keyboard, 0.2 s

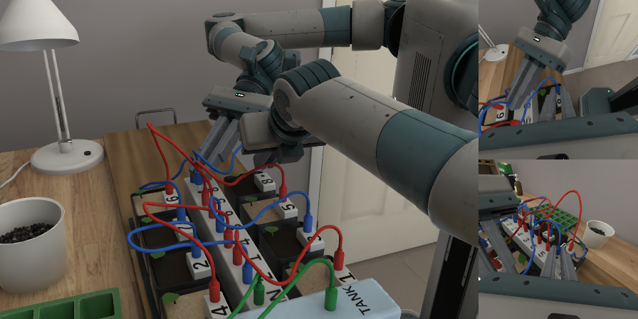R -64 372 681, -46 50 -73, -84 1 54, 12. L 42 370 714, -16 71 69, 97 0 23, 11. Base. Camera 520, 0 46 89, 100 1 0

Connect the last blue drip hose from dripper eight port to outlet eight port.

R> f7 x12 L> f6 w1 x11
